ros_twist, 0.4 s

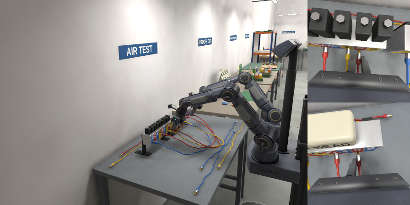R 649 -118 108, 43 -1 -90, -1 -100 0, 13. L 651 231 108, 42 -1 -91, -1 -100 0, 13. Base. Camera -42 1629 746, 50 -82 -27, -86 -51 -4

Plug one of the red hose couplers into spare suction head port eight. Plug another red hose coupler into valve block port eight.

right_twist: {linear: {x: 0.018, y: -0.001, z: -0.002}, angular: {x: 0.00, y: 0.00, z: 0.00}}
right_gripper: {position: 0.000}
left_twist: {linear: {x: 0.019, y: 0.000, z: -0.001}, angular: {x: 0.01, y: -0.01, z: 0.00}}
left_gripper: {position: 0.000}
cmd_vel: {linear: {x: -0.001, y: 0.000}, angular: {z: 0.000}}
